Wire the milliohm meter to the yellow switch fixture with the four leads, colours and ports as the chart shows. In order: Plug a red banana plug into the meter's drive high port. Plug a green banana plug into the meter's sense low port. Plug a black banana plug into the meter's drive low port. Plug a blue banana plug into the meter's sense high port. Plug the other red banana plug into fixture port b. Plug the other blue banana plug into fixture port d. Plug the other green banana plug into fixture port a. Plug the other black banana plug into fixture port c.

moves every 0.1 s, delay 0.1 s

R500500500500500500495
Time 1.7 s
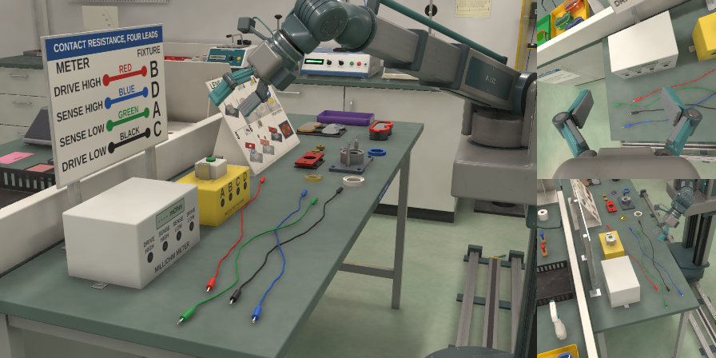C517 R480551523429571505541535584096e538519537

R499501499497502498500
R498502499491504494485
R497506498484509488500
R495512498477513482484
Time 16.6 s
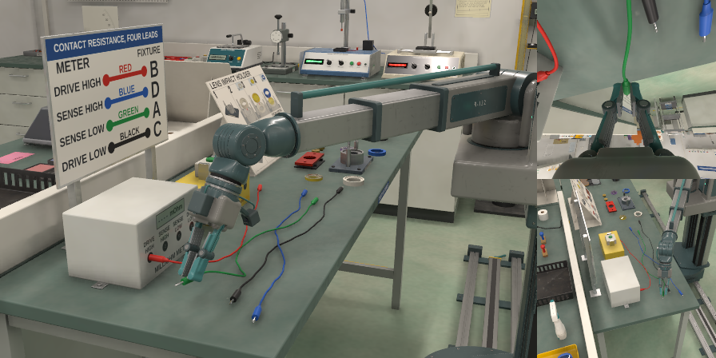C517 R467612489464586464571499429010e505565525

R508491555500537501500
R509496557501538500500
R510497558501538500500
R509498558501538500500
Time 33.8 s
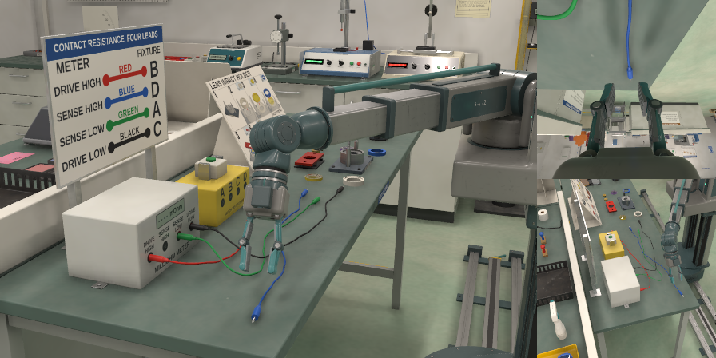C517 R495614492489586450598500479036e521564537

R502501497500497500500
hold
R500500500
hold
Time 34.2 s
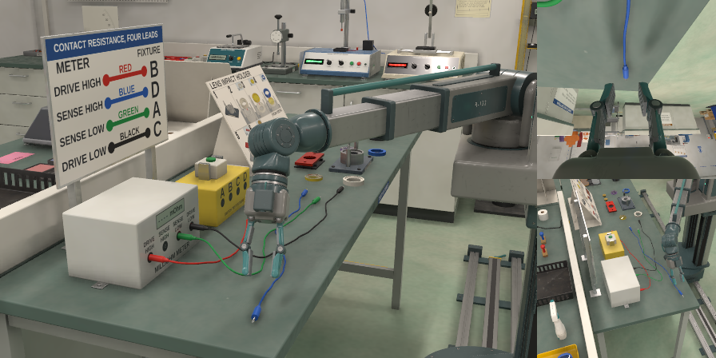C517 R495614491491586449599500483036e520565535

R499506497
R497517490500501500500
R496527484
R495531481
R496529483
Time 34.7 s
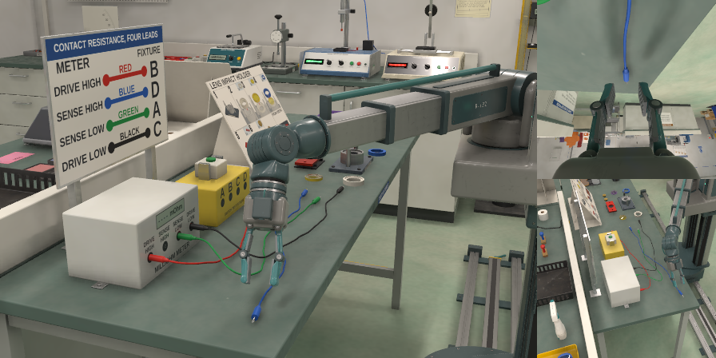C517 R495618488491586449598500482036e519569533

R497522487
R498513492
hold
R500502499
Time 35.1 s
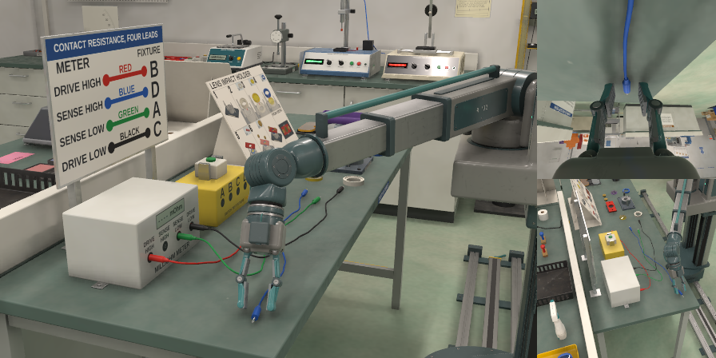C517 R493626483491586449598500482036e518576529

hold
R500500500500500500464
R500500500
hold
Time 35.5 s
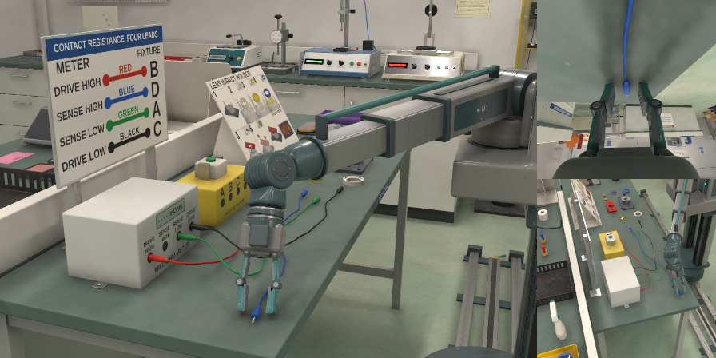C517 R493627483491586449598500482035e518576528

hold
hold
hold
hold
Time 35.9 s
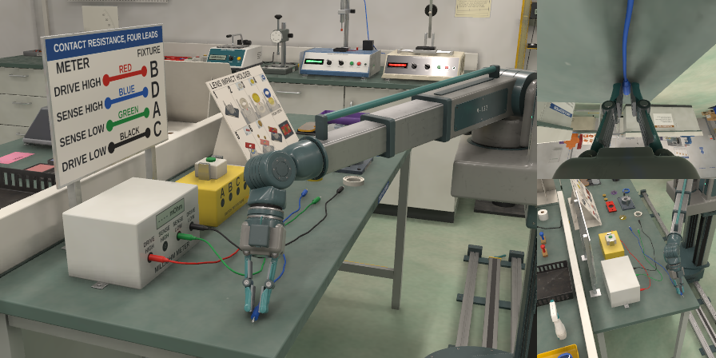C517 R493627483491586449598500482011e518576528

hold
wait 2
R498491502500506500500
R497480504500513500500
R494467509500523500500
